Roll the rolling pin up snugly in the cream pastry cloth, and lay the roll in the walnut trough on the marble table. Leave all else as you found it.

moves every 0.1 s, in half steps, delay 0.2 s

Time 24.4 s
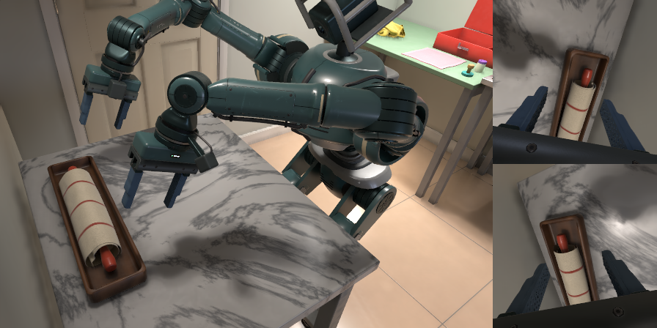C537 R419612431466591477576541550070e462565514 L461613366465591478424459450070e555564373

hold
hold
hold
hold
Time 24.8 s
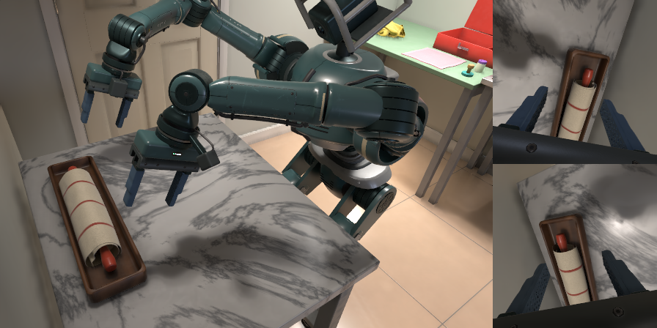C537 R419612431466591478576541550070e463565515 L461613367466591478424459450070e555564373

hold
hold
hold
hold
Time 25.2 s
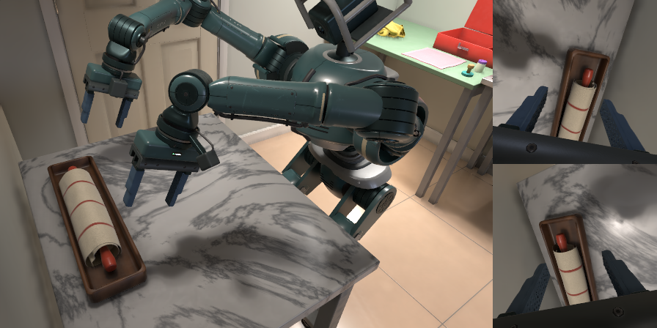C537 R419612431466591478576541550070e463565515 L461613367466591478424459450070e555564373

hold
hold
hold
hold
